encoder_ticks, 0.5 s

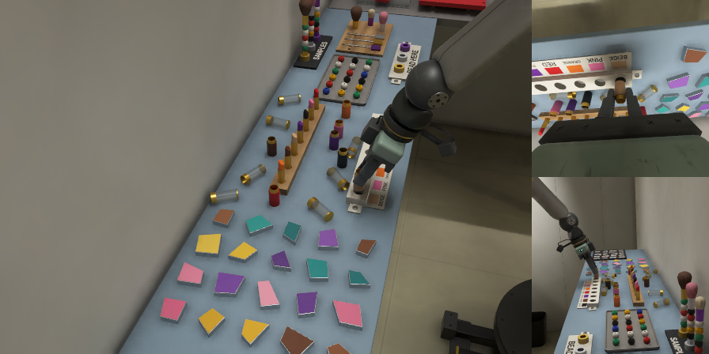R joints -41 39 -18 104 1 17 28, 589 237 58, 41 0 -91, 0 100 0, 20. Torso joints 495. Base. Camera 500 1000 689, 26 -72 -64, -95 -32 -3
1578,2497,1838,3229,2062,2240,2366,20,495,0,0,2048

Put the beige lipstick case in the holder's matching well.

1586,2522,1847,3223,2067,2226,2365,0,495,0,0,2048
